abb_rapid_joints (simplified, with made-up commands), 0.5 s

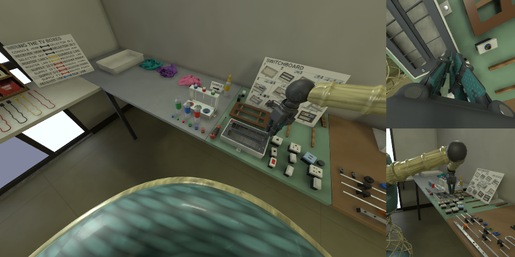R joints 120 51 54 120 -79 -72 -152, 633 -226 88, 0 -1 -100, 54 -84 1, 8. Torso joints 578. Base. Camera 123 24 601, 60 20 -77, 31 -95 0
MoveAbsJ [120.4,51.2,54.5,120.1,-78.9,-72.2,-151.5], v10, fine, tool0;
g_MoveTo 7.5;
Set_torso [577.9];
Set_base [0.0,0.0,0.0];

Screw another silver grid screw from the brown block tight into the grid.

MoveAbsJ [118.9,49.8,54.2,120.2,-79.6,-70.3,-153.2], v50, fine, tool0;
g_MoveTo 0.0;
